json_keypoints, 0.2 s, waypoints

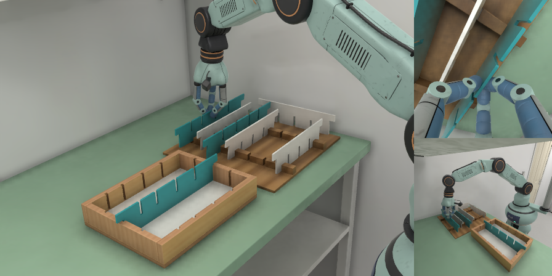R 637 -182 72, 10 0 -100, 99 4 10, 0, tips 0 -9 146, 4 4 146, -5 4 145. Base. Camera -201 767 599, 60 -67 -43, -76 -65 -5
{"arm": {"points": [625.0, -182.3, 191.5, 626.7, -182.3, 71.1, 646.6, -181.5, 73.0], "thumb": [0.0, -9.4, 146.3], "index": [4.5, 4.2, 145.6], "middle": [-5.2, 4.1, 145.0]}, "base": [0.0, 0.0, 0.000]}

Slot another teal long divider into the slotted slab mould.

{"arm": {"points": [624.9, -182.3, 213.5, 608.8, -183.0, 91.3, 664.6, -180.8, 96.8], "thumb": [0.0, 18.2, 126.5], "index": [-26.3, -14.8, 114.9], "middle": [25.8, -15.2, 115.1]}, "base": [-0.1, 0.1, 0.000]}
